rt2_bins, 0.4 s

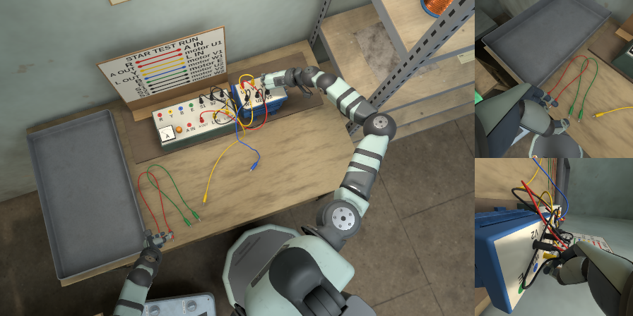R 560 -492 1002, 67 -20 -72, 37 93 7, 0, tips 8 43 101, 17 35 102, 5 38 52, -8 36 46. L 429 151 1012, -7 -75 -65, -57 -51 65, 17, tips 13 -19 104, 13 -60 105, 5 -37 62, -8 -34 56. Base. Camera 220 25 2268, 16 -17 -97, -74 -68 0

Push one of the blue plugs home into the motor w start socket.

0 128 130 141 128 128 127 255 128 121 129 128 135 130 128 126 133 128 127 132 128 128 128 128 128 128 200 128 128 128 128 128 128 128 128 128 128 128 128 128 128 128
